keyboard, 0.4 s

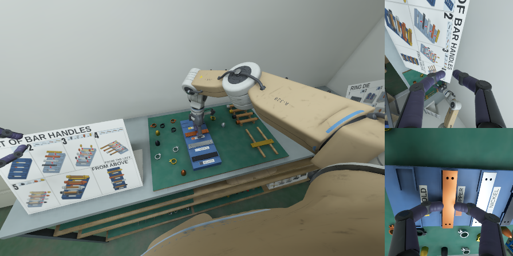R 26 572 463, 1 100 -6, 25 -6 -97, 18, tips 0 -18 130, 0 17 131. L -438 289 202, 22 67 71, -34 -64 70, 14, tips 0 16 146, 0 -15 147. Base. Head -26 49. Camera 1419, 0 75 66, 100 0 0

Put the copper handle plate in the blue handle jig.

R> f3 s1 x15 L> x1
